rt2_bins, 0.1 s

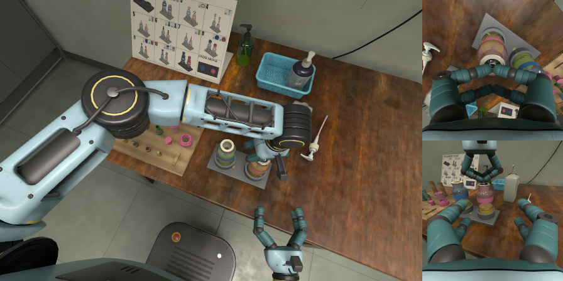R 324 -190 131, 94 33 -7, 33 -94 -1, 81, tips 18 -49 131, 19 49 131, -19 49 131, -19 -49 131. L 468 -105 147, 13 6 -99, -49 87 -1, 1, tips 19 8 110, 19 -9 110, -19 -6 109, -19 7 109. Base. Camera 211 -41 711, 39 14 -91, 36 -93 1

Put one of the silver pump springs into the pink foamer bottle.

0 128 128 128 128 128 128 69 128 128 128 128 128 128 128 128 128 128 128 128 129 129 127 126 132 128 255 128 128 128 128 128 128 128 128 128 128 128 128 128 128 128
